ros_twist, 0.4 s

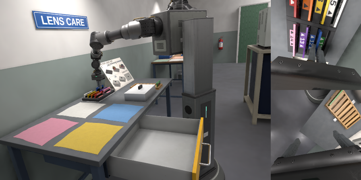R 463 -172 1125, 0 -1 -100, 1 100 -1, 110. L 581 449 907, 0 0 -100, 82 58 0, 5. Base. Camera -895 945 1288, 83 -48 -28, -52 -85 -10

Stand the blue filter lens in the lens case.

right_twist: {linear: {x: 0.000, y: 0.000, z: 0.000}, angular: {x: 0.00, y: 0.00, z: 0.00}}
right_gripper: {position: 0.110}
left_twist: {linear: {x: -0.002, y: 0.001, z: -0.025}, angular: {x: 0.00, y: 0.00, z: 0.00}}
left_gripper: {position: 0.000}
cmd_vel: {linear: {x: 0.000, y: 0.000}, angular: {z: 0.000}}
